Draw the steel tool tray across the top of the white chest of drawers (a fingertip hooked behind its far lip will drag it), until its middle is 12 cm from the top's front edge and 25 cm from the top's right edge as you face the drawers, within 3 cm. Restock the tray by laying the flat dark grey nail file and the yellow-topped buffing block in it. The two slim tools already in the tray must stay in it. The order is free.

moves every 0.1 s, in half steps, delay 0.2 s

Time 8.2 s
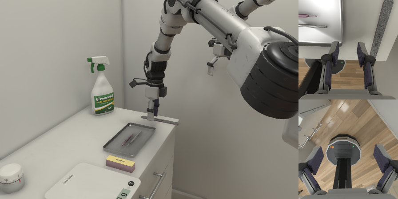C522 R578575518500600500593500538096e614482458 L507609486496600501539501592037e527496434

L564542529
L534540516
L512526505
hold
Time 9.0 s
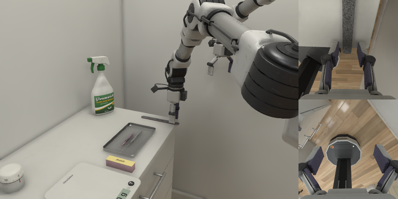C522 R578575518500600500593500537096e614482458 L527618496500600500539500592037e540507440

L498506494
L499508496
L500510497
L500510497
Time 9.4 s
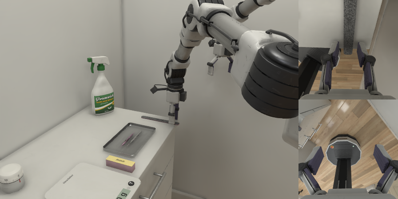C522 R578575519500600500593500537096e614482458 L526619495500600500539500592037e540508440

L500510497
L502510499
L502508499
L500498497
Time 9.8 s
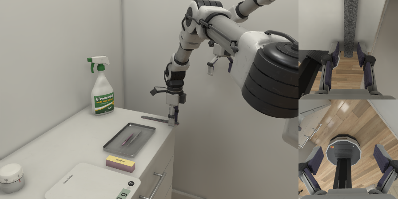C522 R578575518500600500593500537096e614482458 L526621495500600500539500592037e539510441

hold
hold
hold
hold
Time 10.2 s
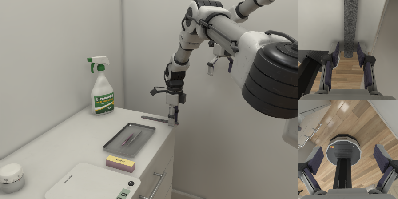C522 R578575519500600500593500538096e614483458 L526621495500600500539500592037e539510441

hold
L503498497500500500478
hold
hold
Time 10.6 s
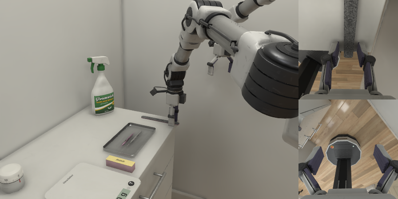C522 R578575518500600500593500537096e614482458 L526621495500600500539500592037e539510441

hold
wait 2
L500480497
L498460494500504500500
L485440479500518500500
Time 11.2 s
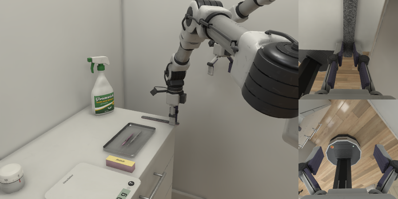C522 R578575518500600500593500537096e614482458 L526620495500600500539500592019e539510441

L469438458500534500500
L451456437500552500500
L439480423500564500500
L433498415500570500500
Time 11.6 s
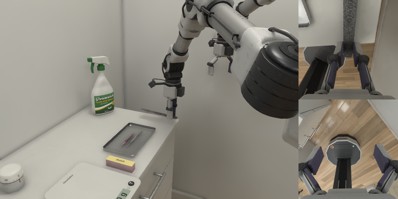C522 R578575519500600500593500538096e614482458 L522610490500600500553500585019e539500438

L432500414498572501500
L432498414498574501500
L435498414498572501500
L435498414498572501500
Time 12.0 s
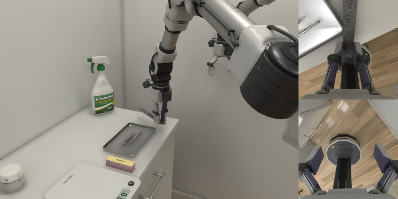C522 R578575519500600500593500537096e614483458 L509609474501600501586499552019e528491432

L435500414498572501500
L433498415500572503500
L433500415500570503500
L437508420500566503500
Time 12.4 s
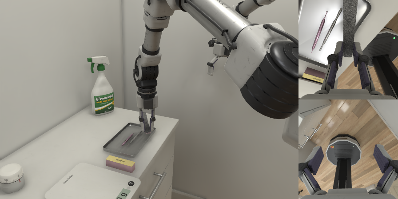C522 R578575518500600500593500538096e614482458 L496609458502600500600498505019e512486423

L443520427498556501500
L460530447497536503500
L477532467498518504500
L491522487
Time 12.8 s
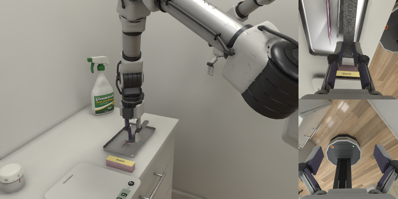C522 R578575518500600500593500537096e614483458 L485612443502600501594499465019e495485410

L499508496
L502498499500500500500
hold
hold
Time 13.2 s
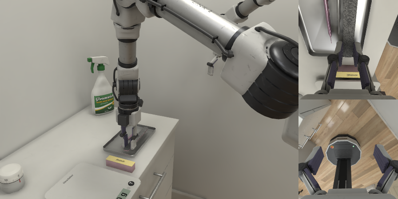C522 R578575519500600500593500537096e614483458 L482616441500600500592500461019e491489409

hold
L502500499500502500500
L500502500501506502500
L500506500501506502500
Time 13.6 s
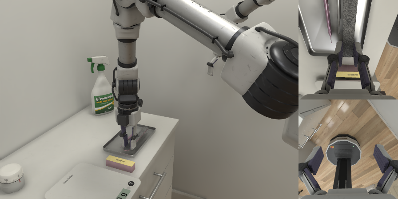C522 R578575518500600500593500538096e614483458 L482616440501600500592499460019e491489408

L500508497
L502510496
L503508497
L503508497
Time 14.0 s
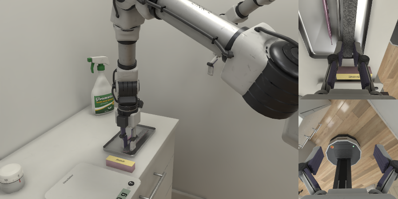C522 R578575518500600500593500537096e614483458 L482617441500600500591500458019e491490409

L502508499
L502510499
L503510497
L503498497
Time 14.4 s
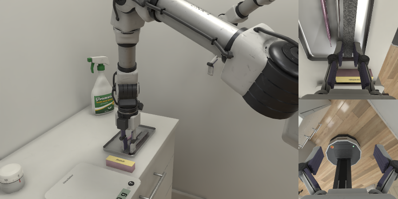C522 R578575518500600500593500537096e614483458 L482619441500600500591500458019e491492410

hold
hold
hold
hold
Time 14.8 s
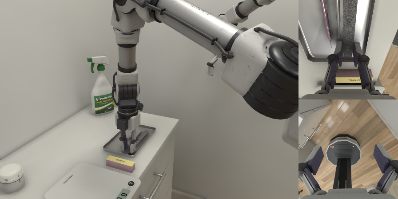C522 R578575518500600500593500538096e614483458 L482620441500600500591500458019e491492410

hold
L503498497500500500510
L503498497500500500505
hold
hold
